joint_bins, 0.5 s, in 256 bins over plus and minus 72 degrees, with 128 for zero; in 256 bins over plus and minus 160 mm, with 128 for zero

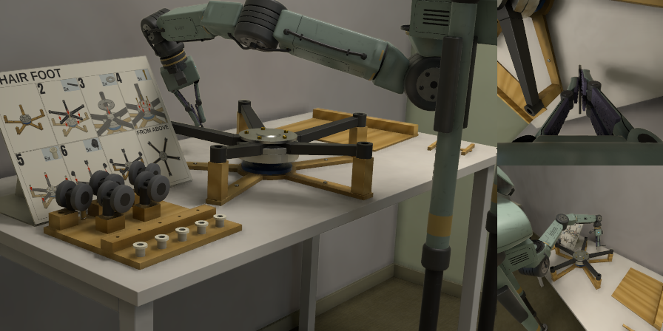R joints -37 108 114 56 39 89 -148, 827 53 95, -21 -34 -92, 63 67 -39, 4. Torso joints 601. Base. Camera -558 1474 513, 63 -73 -26, -75 -66 3

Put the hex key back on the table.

130 122 132 124 127 124 115 0 128 128 128 128
